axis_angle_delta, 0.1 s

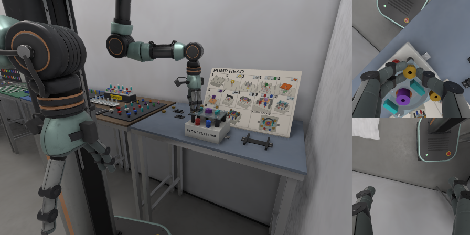R 182 -290 138, 0 0 -100, 0 100 0, 126, tips 0 -75 146, 12 74 147, -12 74 147. L 299 259 123, 0 0 -100, -46 89 0, 14, tips 0 16 144, 12 -15 146, -12 -15 146. Base. Camera 412 -512 374, -22 91 -35, 97 23 -2

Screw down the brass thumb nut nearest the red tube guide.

right position: 0.0 0.0 0.0; rotation: 0.58 0.81 0.09 0.1
left position: 0.1 0.0 0.1; rotation: 0.00 0.00 -1.00 28.5; gripper: 0.0; thumb: 0.0 -1.4 -0.6; index: 0.0 1.1 -0.4; middle: 0.0 1.0 -0.4
base: 0.0 0.0 0.0
